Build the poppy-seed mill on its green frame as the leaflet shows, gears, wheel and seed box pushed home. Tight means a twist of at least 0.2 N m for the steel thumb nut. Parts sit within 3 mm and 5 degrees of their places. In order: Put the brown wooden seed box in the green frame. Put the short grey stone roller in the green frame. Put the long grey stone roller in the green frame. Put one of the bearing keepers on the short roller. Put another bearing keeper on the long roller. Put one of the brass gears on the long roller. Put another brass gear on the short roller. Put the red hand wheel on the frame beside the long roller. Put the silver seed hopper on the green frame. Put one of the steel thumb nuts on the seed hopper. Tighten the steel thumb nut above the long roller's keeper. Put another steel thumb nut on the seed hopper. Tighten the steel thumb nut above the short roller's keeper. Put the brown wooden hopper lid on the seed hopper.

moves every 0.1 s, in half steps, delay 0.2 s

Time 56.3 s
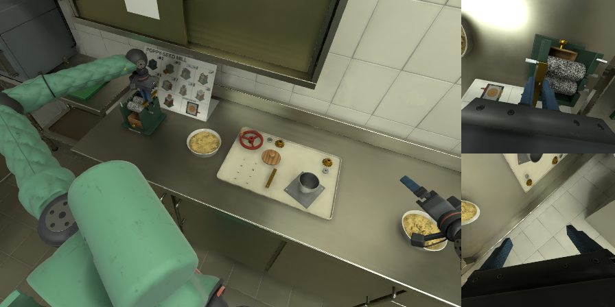C552 R637650335511550586422451538110e624661167 L408712489501600500407501537015e314656404

hold
L497496495502500500500
L497496495504500503500
L497500495
L498504498
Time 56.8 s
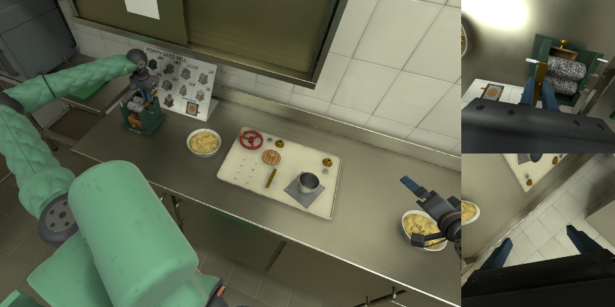C552 R637650335511550586422451538110e624661167 L408712489501600501407500537015e313657404

L498508498
L500508498
L500508498
L500508498
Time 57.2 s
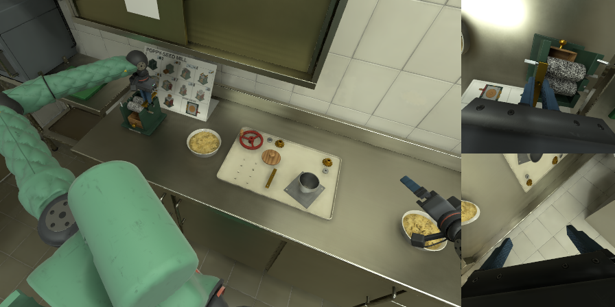C552 R637650335511550586422451538110e624661167 L408714489500600501407499537015e313657404

L498508498
L498508498
L498508498
L500506498
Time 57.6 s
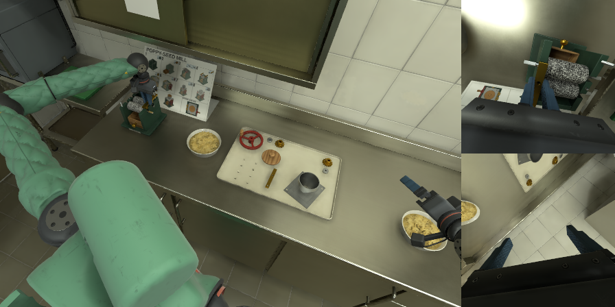C552 R637650335511550586422451538110e624661167 L408716489500600501407499537015e313657404

L500506498
L500508498
hold
L500496498
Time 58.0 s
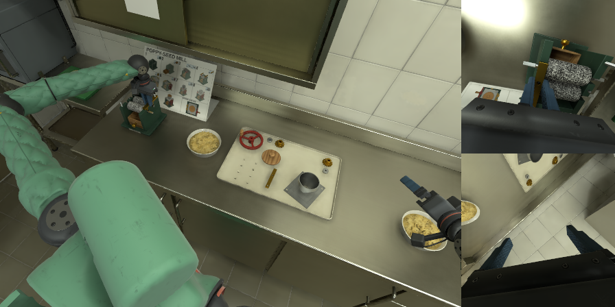C552 R637650335511550586422451538110e624661167 L408718489500600501407499537015e314658404

hold
hold
hold
hold
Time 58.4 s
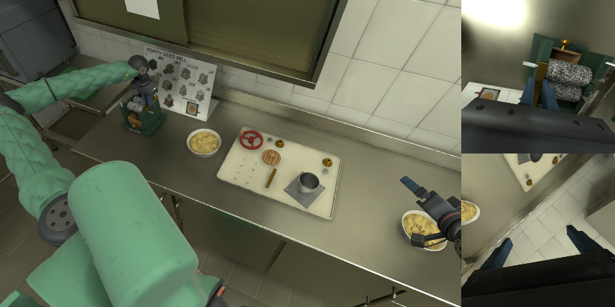C552 R637650335511550586422451538110e624661168 L408718489500600501407499537015e314658404

hold
L500496498500500500510
L500496498500500500509
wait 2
L498494498
